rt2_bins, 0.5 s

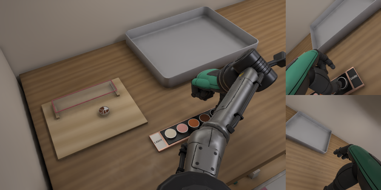R 464 44 1121, 0 0 -100, 100 0 0, 96, tips 15 -12 123, 21 106 124, 4 106 125, -13 107 122, -28 104 102. L 504 271 839, 0 1 -100, -99 -17 0, 22, tips 15 -22 125, 15 -72 125, 6 -44 71, -10 -41 63, -21 -39 57. Base. Camera 96 556 1360, 68 -17 -71, -29 -96 -4

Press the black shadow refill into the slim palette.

0 128 128 128 128 128 128 0 128 128 128 128 128 128 128 128 128 128 128 128 128 128 128 133 129 115 128 128 128 197 128 128 128 128 128 128 128 128 129 128 129 130 128 128 129 128 128 128
